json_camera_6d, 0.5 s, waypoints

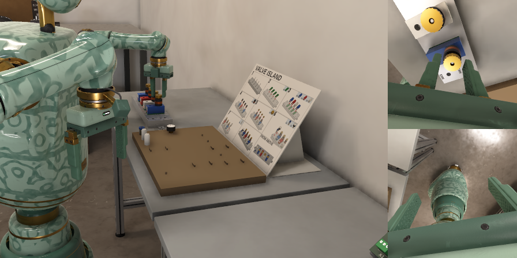R -186 66 798, -3 94 34, -55 27 -79, 110. L -145 -145 1652, -3 94 34, 95 13 -28, 36. Base. Camera 520, 3 -94 -34
{"right": {"position": [-0.186, 0.066, 0.798], "rotation": [0.832, 0.209, -0.514, -0.554, 0.271, -0.787], "gripper": 0.110}, "left": {"position": [-0.145, -0.145, 1.652], "rotation": [0.307, -0.318, 0.897, 0.951, 0.131, -0.280], "gripper": 0.036}, "base": [0.000, 0.000, 0.000]}

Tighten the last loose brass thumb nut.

{"right": {"position": [-0.186, 0.066, 0.798], "rotation": [0.832, 0.210, -0.514, -0.554, 0.271, -0.787], "gripper": 0.110}, "left": {"position": [-0.145, -0.145, 1.652], "rotation": [-0.120, -0.343, 0.932, 0.992, -0.013, 0.123], "gripper": 0.000}, "base": [0.000, 0.000, 0.000]}
